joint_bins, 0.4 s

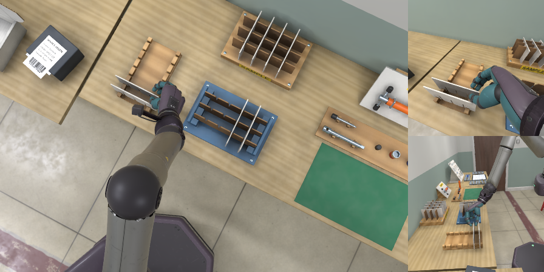R joints -38 56 -1 100 -38 -26 68, 464 424 72, -21 50 -84, 92 38 0, 14, tips 15 33 124, 24 61 125, 6 61 126, -10 40 66, -22 39 60. Torso joints 746. Camera 383 78 1389, 8 12 -99, 77 -64 -1

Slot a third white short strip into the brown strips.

128 128 128 128 128 128 128 8 127 132 128 128 124 128 128 123 128 128 128 128 128 128 128 128
